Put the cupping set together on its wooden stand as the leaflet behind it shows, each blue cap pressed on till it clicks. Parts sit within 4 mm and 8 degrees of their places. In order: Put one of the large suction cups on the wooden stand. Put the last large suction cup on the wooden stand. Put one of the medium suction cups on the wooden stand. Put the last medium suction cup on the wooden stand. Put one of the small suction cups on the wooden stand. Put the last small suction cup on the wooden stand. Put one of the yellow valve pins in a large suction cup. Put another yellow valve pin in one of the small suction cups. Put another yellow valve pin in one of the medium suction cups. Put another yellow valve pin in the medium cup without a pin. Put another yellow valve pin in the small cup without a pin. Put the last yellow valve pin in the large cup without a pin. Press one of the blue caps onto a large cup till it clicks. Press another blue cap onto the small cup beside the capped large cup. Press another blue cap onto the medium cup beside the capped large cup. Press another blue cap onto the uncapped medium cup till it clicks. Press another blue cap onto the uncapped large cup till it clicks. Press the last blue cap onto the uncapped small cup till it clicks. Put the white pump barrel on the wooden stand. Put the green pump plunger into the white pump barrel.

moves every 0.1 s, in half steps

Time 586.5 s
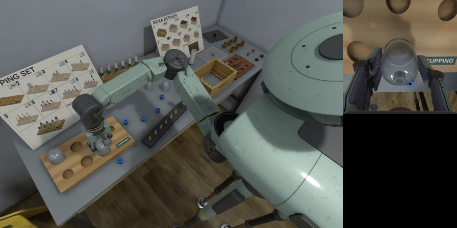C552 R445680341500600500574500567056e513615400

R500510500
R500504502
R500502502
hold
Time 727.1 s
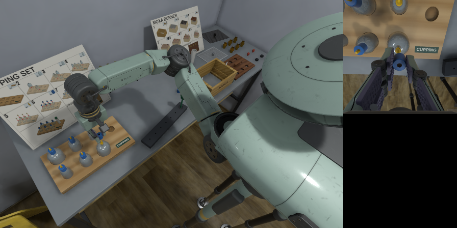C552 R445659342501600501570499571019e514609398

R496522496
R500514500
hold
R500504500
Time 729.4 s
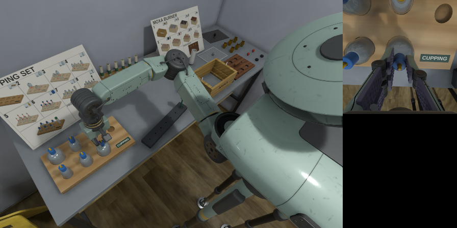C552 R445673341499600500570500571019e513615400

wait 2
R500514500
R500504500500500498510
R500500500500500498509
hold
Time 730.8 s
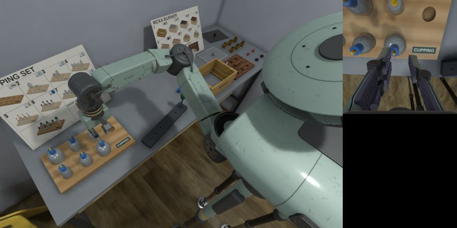C552 R448658345500600500571500571031e518608401

R562492573
R569508582
R569518584
R567520582
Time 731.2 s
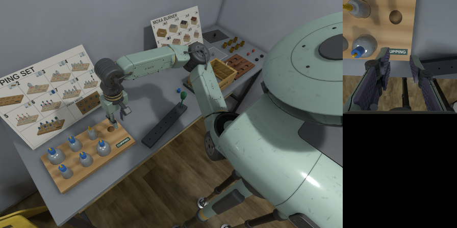C552 R462659361499600500571500571033e537611410

R567520580
R569518582
R569518582
R569518582
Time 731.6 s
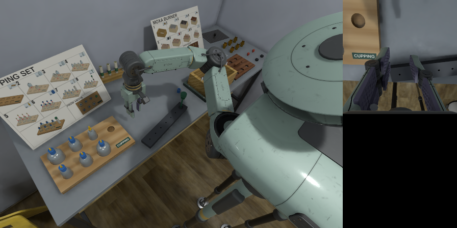C552 R477663379499600500570500571033e558618415

R569518582
R571520584e600502490
R569520582e597486480
R569516580e587502481
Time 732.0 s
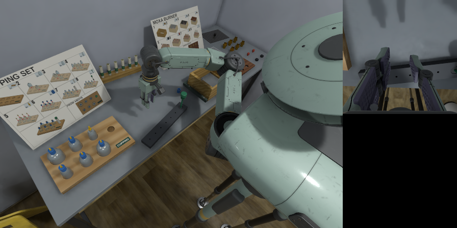C552 R490666395500600500570500571033e579620414

R569518582e577522483
R569520582e571524482
R567518582e565528482
R569518582e559526481
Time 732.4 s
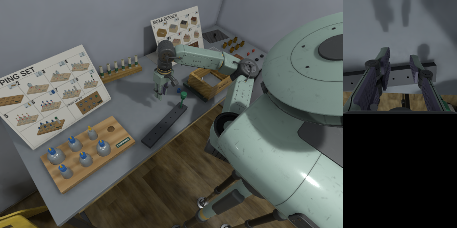C552 R506670414500600500570501571033e595626410

R569518582
R569518582
R569518582
R567522580
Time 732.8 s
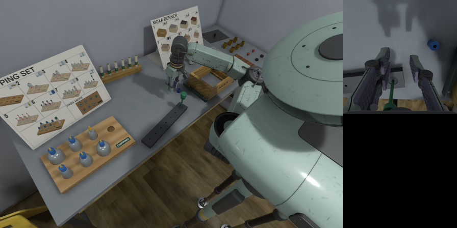C552 R521674432500600499570501571033e606631406

R558532571
R547540557
R528540532
R511532513
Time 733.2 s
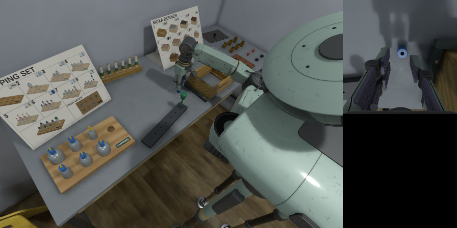C552 R531682444500600499570501571033e611636403

R502520504
hold
hold
hold
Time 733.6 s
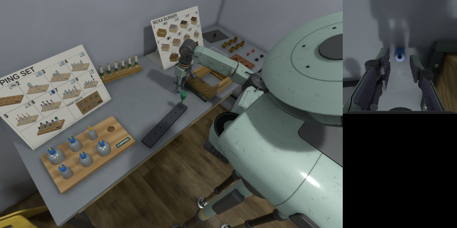C552 R531685444500600500570500571033e611637403

R500516500
R500532500
R500536500
R500528500
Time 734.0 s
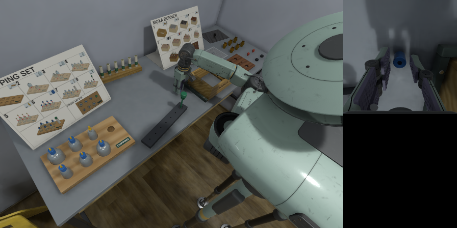C552 R531691444500600500571500571033e611639403

R500514500
hold
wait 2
R500500500500500500484
hold
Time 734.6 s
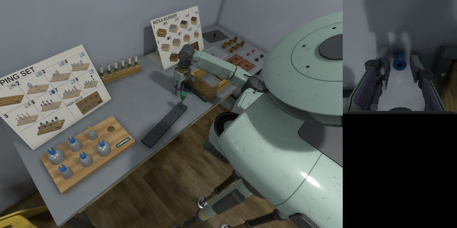C552 R531692444500600500571500571032e611640403

hold
hold
hold
hold
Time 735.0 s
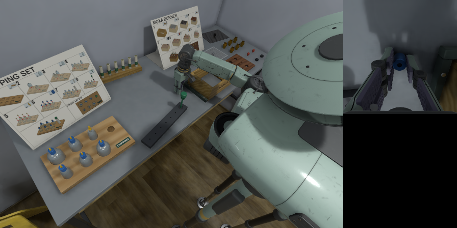C552 R531692444500600500571500571020e611640403

R500490498500500500497
R498470498
R485450489
R466436470
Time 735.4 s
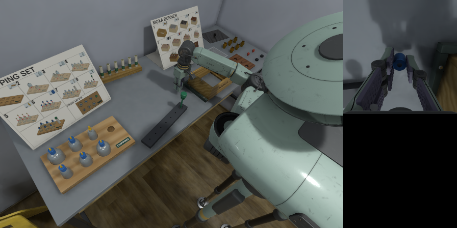C552 R529684443500600500571500571019e611637404

R445440453
R428456440
R420470435
R418478431
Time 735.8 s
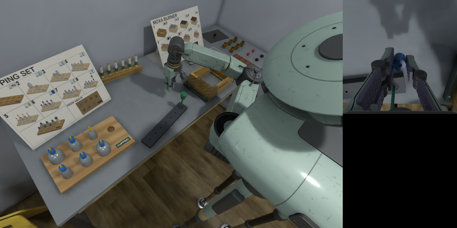C552 R514675430500600500571499571019e602630408

R418480429
R416480427
R418480429
R418480431
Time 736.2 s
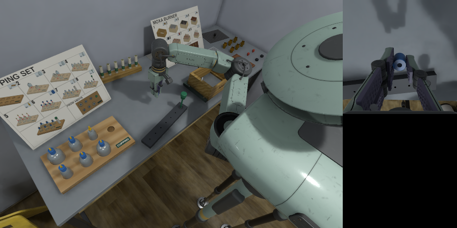C552 R496671414500600500571499571019e587625413

R416480431
R418480431
R418480429
R418480429
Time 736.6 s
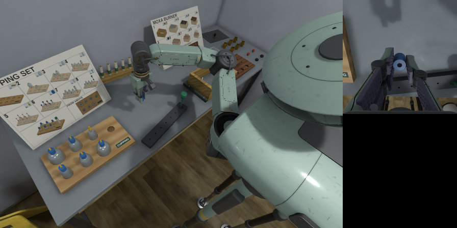C552 R478666399501600500571499571019e568620416

R418482431
R418480429
R418480431
R418480431
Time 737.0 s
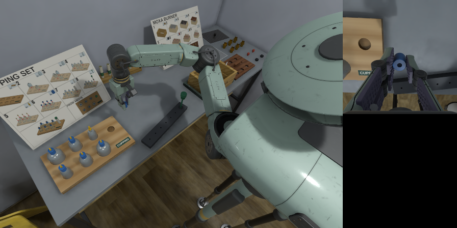C552 R461662384501600500571499571019e547615414

R416480429
R416480427
R416480429
R418480431
